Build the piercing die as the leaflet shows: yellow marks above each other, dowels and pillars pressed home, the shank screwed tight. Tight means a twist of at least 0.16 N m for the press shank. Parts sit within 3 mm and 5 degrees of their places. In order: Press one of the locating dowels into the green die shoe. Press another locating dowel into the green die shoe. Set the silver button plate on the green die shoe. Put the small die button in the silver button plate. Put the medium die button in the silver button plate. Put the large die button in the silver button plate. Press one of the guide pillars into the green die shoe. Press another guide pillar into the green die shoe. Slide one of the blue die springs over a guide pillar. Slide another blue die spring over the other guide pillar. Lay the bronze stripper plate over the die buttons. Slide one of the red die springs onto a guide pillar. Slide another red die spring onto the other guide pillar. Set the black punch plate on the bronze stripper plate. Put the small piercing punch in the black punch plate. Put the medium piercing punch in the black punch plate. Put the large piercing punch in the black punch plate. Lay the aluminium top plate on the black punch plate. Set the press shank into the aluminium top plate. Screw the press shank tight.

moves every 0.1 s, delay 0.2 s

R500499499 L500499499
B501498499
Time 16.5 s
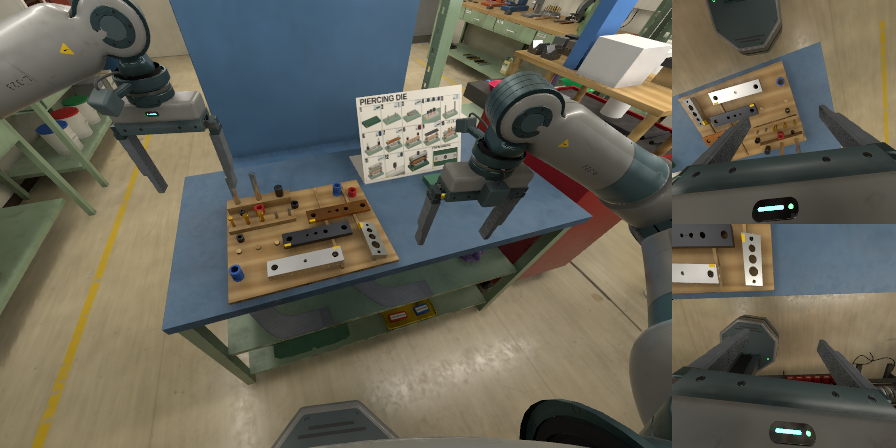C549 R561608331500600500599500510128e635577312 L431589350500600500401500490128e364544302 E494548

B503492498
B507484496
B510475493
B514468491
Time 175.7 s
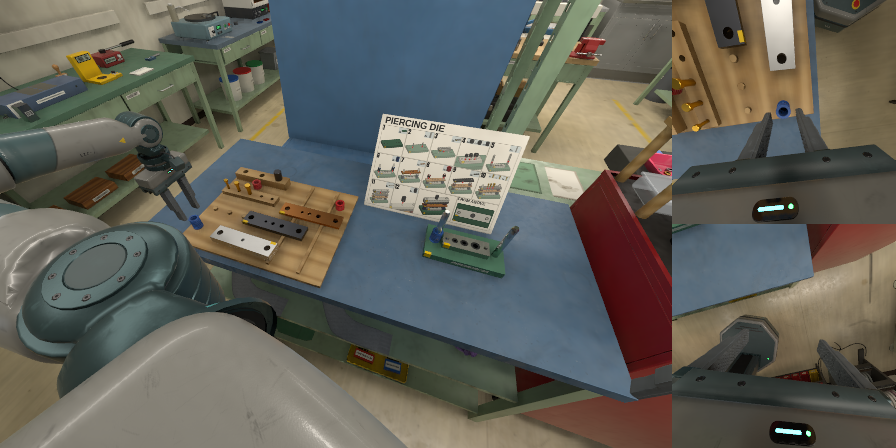C549 R617608252500600500574500433128e652577184 L389645386500600500466500406044e358557309 E542548

hold
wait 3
L501498498e500503500
Le500503500
L501498498
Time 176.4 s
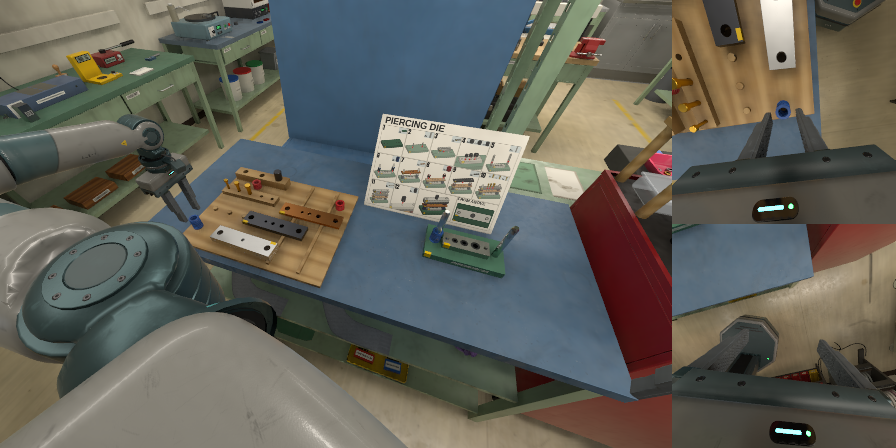C549 R617608252500600500574500433128e652577184 L389646386500600500466500406044e358557309 E542548

hold
hold
hold
hold
hold
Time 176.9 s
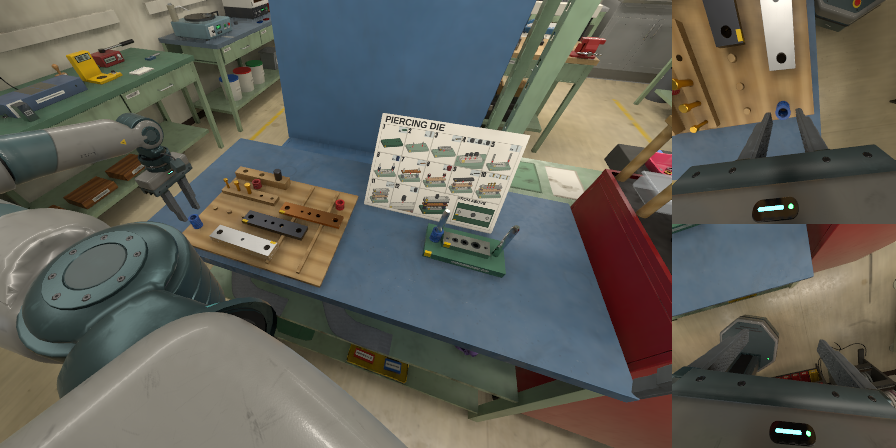C549 R617608252500600500574500433128e652576184 L389645386500600500466500406044e358557309 E542548

L501504499
L502510500
L502519500
L501525499
L500524499e503505507
L500518499
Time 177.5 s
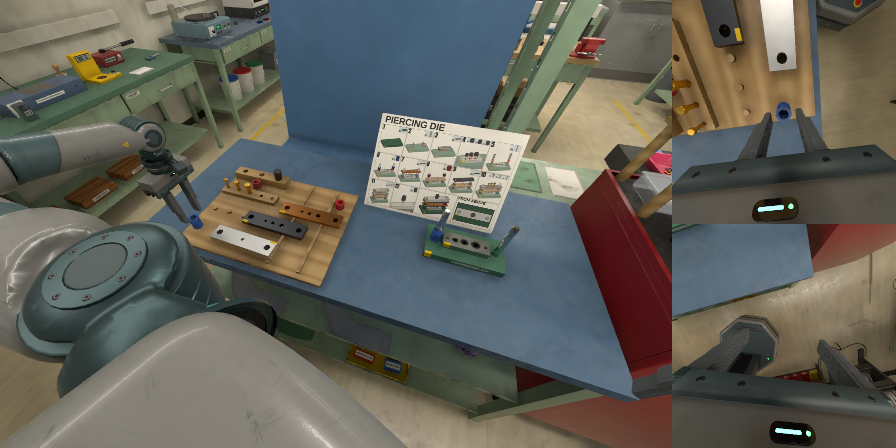C549 R617608252500600500574500433128e652576184 L390649386500600500466500406044e359557311 E542548

L500510499
hold
hold
hold
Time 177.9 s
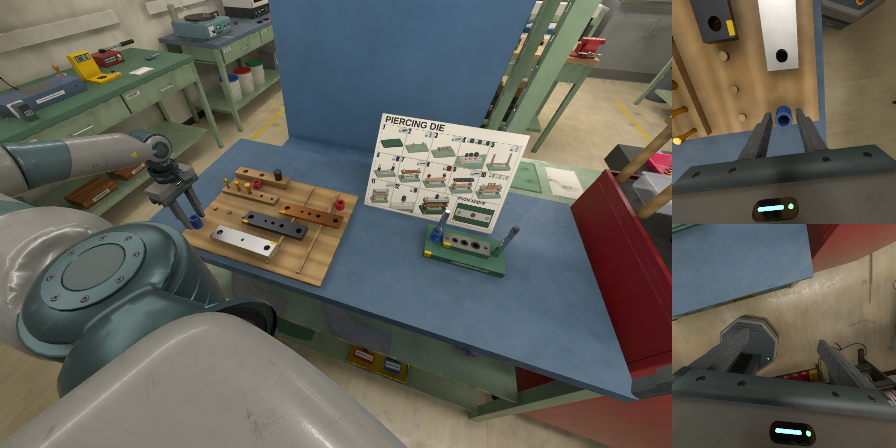C549 R617608252500600500574500433128e652577184 L390655386500600500466500406044e359559312 E542548

hold
L500499499500500500460
L500499499500500500460
L500499499500500500470
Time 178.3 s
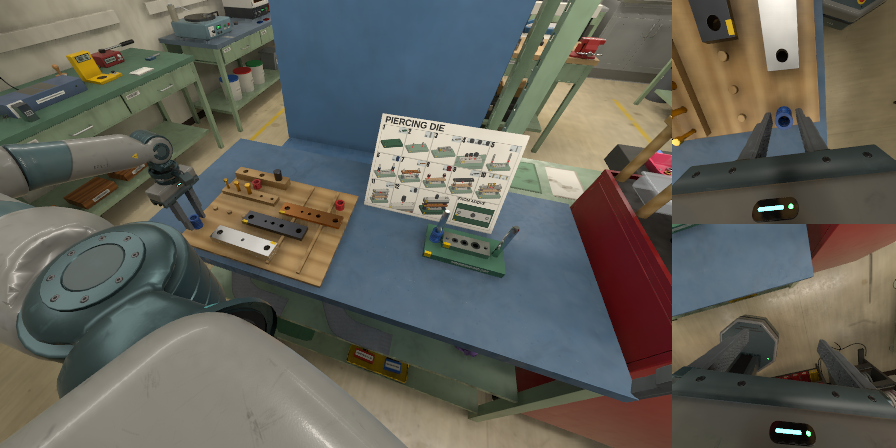C549 R617608252500600500574500433128e652577184 L390656386500600500466500406030e359559312 E542548

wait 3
L500492498
L502484498
L509473497
L520465497e499496498
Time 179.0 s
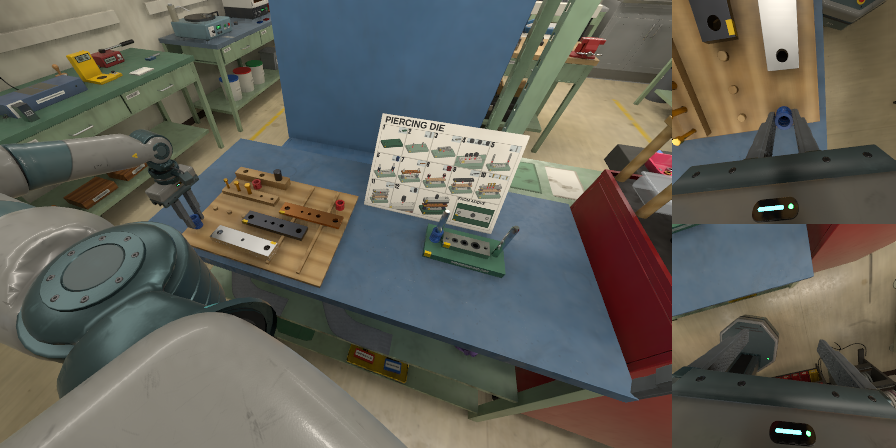C549 R617608252500600500574500433128e652577184 L390654386500600500466500406030e359558311 E542548

L537464494e501499503
L552468492
L565475490
L571481490
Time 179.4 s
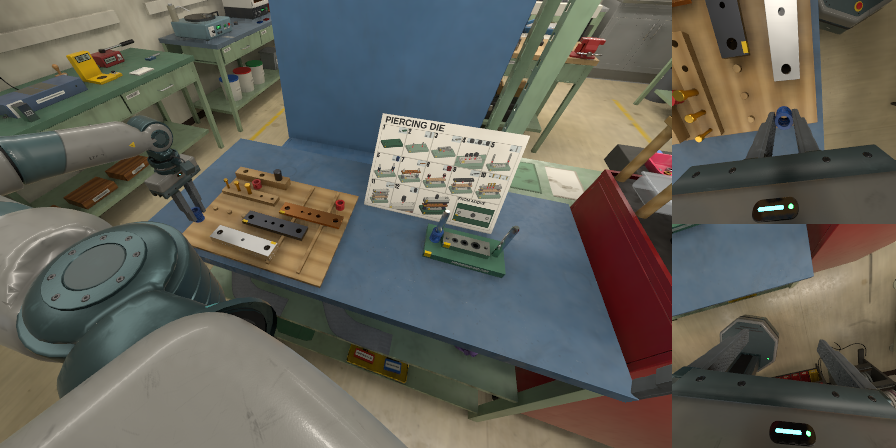C549 R617608252500600500574500433128e652577184 L399644385500600500466500406030e359558312 E542548

L575485489e515499533
L576487488e519500539
L577487488e523502542
L577487488
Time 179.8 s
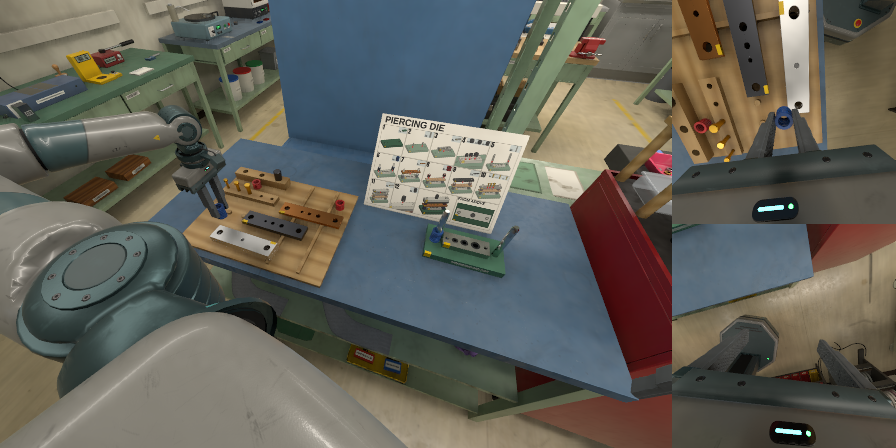C549 R617608252500600500574500433128e652577184 L421639382500600500466500406030e363557321 E542548

L577486488
L577487488
L577487488
L577487487
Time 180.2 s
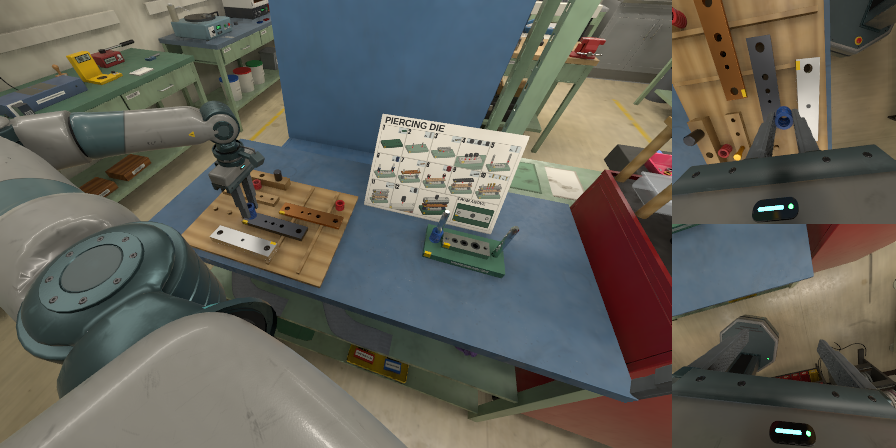C549 R617608252500600500574500433128e652577184 L445636378500600500466500406030e372557335 E542548

L577487487
L578487487
L577487488
L577487488
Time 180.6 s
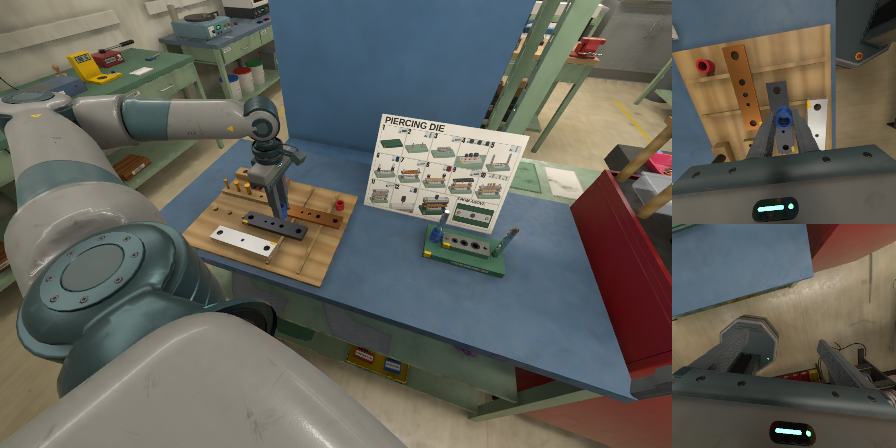C549 R617608252500600500574500433128e652577184 L468632375500600500466500406030e387556352 E542548

Re500501501 L577487488e570493546
L577487488e574492542
L577487489e577491538
L577487489e578491532
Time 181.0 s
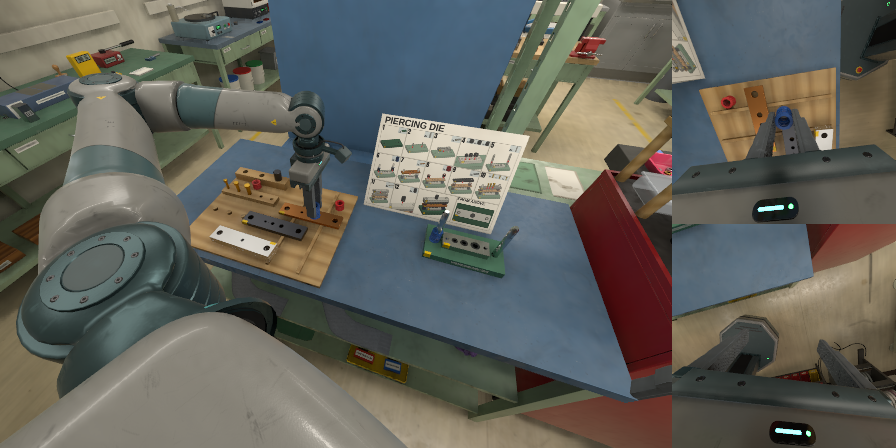C549 R617608252500600500574500433128e652577184 L492629371500600500466500406030e408554366 E542548

L577487488e579492528
L577488488e579493523
L577486488e579492518
L576488488e580493513
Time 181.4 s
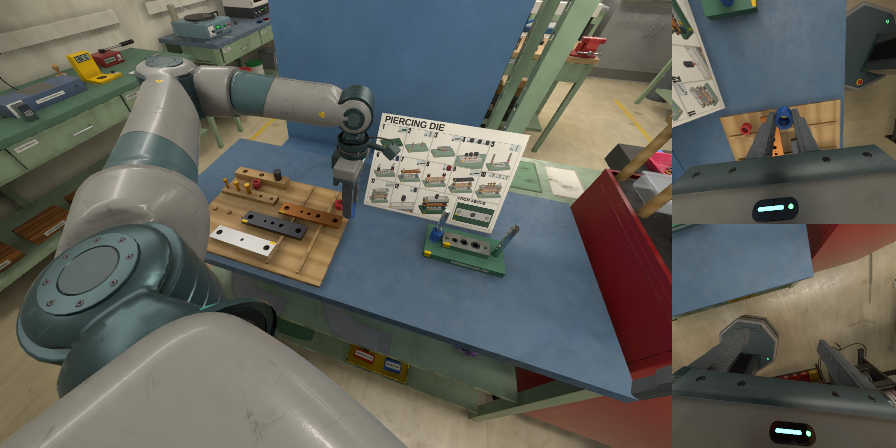C549 R617608252500600500574500433128e652577184 L516625368500600500466500406030e431551376 E542548

L576487488e580492508
L577487489e581491503
L577486488
L577487488
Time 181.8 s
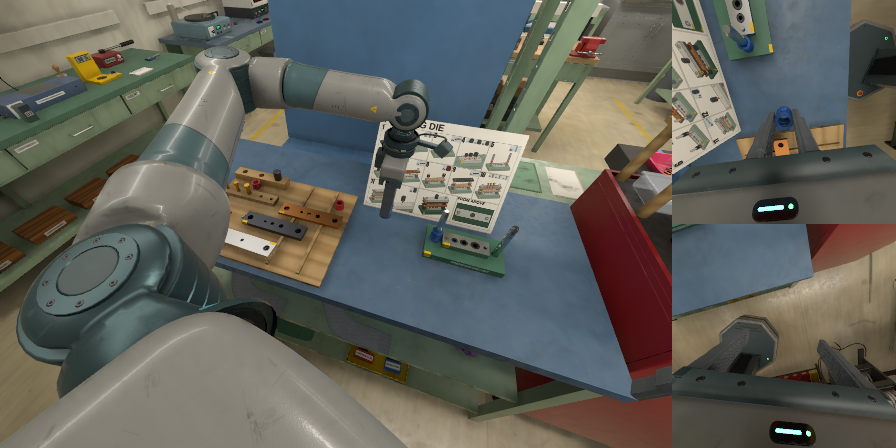C549 R617608252500600500574500433128e652576184 L539621365499600499466499406030e456548379 E542548

L576487488
L576487489
L576487489
L576488489
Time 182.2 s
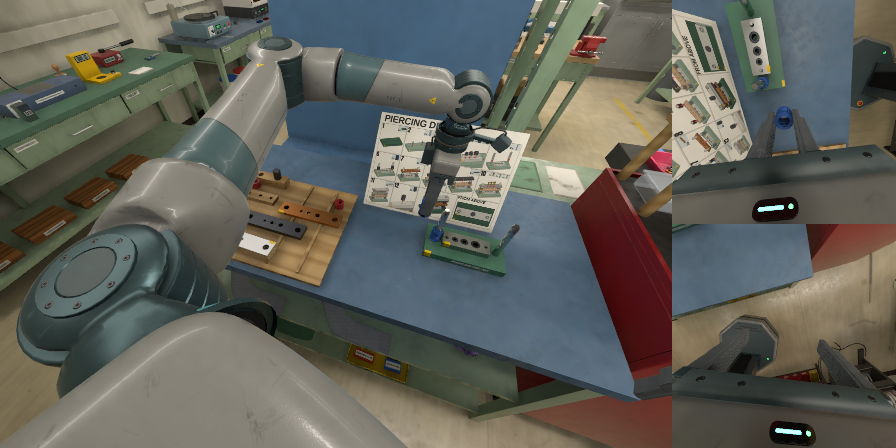C549 R617607252500600500574500433128e652576184 L563617362499600499466499406030e479545377 E542548

L576488489
L576488489
L574489489
L570491490
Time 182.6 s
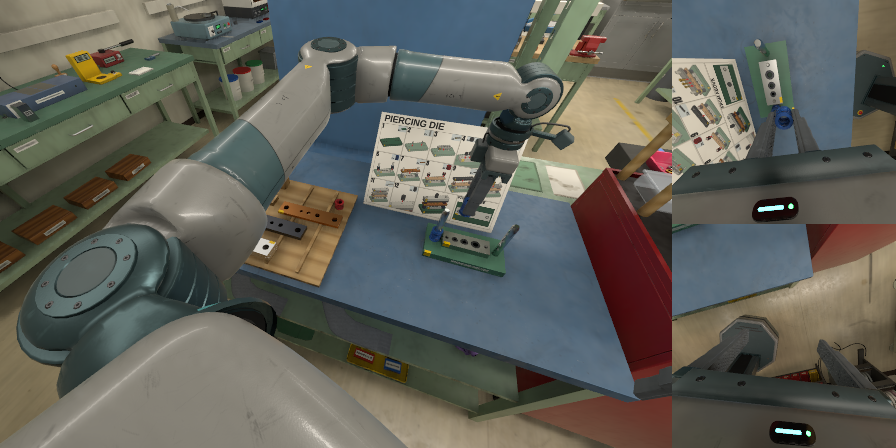C549 R617607252500600500574500433128e651576184 L587613358499600499466499406030e502544369 E542548

L562497491
L552504493
L539513495
L527520497
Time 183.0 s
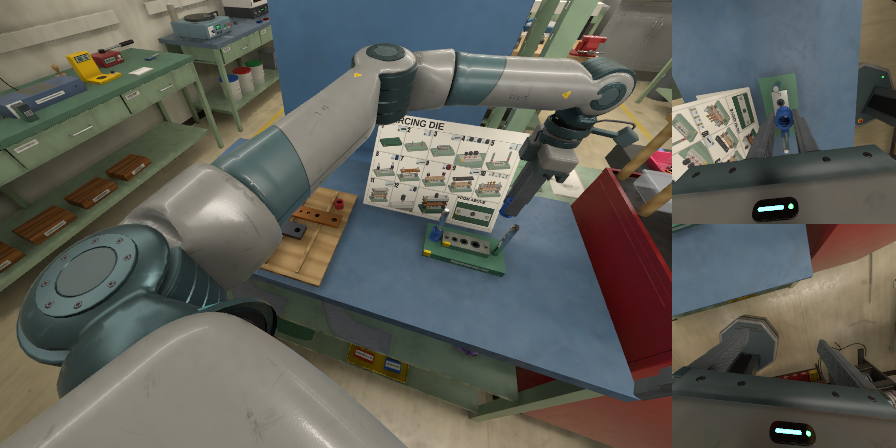C549 R617607252500600500574500433128e651576184 L607612355499600499466499406030e522544357 E542548

L515521499
L507518500
L502511500
hold
